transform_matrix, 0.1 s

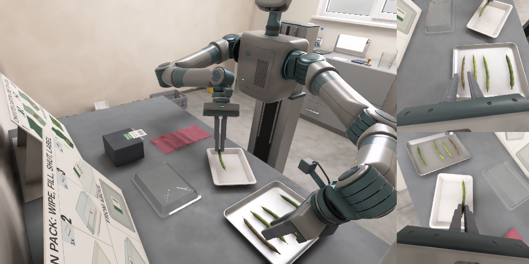R 530 236 60, 30 42 -86, 82 -58 0, 9. L 648 577 60, 6 -49 -87, -99 -13 0, 28. Base. Camera 1045 778 567, -52 -68 -51, -81 59 4
right matrix: 0.496 0.815 0.300 0.530 0.700 -0.579 0.417 0.236 0.514 0.003 -0.858 0.060; gripper: 0.009
left matrix: 0.110 -0.992 0.065 0.648 -0.860 -0.127 -0.494 0.577 0.498 -0.002 -0.867 0.060; gripper: 0.028
base: 0.000 0.000 0.000

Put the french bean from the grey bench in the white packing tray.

right matrix: 0.496 0.815 0.299 0.530 0.700 -0.579 0.417 0.236 0.514 0.003 -0.858 0.061; gripper: 0.008
left matrix: 0.110 -0.992 0.065 0.650 -0.865 -0.128 -0.485 0.593 0.489 -0.003 -0.872 0.044
